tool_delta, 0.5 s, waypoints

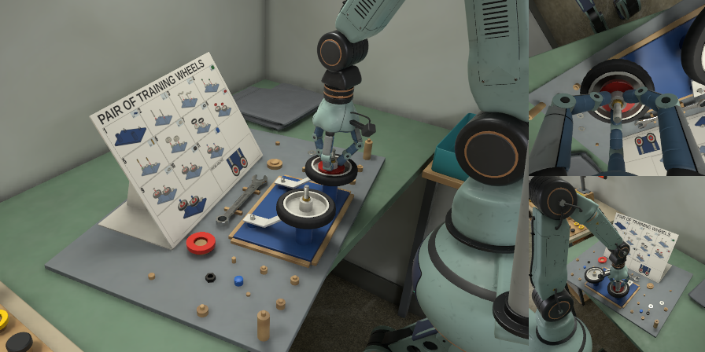R 149 523 893, 0 100 1, -99 0 -12, 19, tips 0 -17 140, 17 9 141, -15 7 141. Base. Camera 644, 0 53 85, 100 0 0

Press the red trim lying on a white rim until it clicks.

R501500488500500500503t500498500i502501501m499501500 B500500500
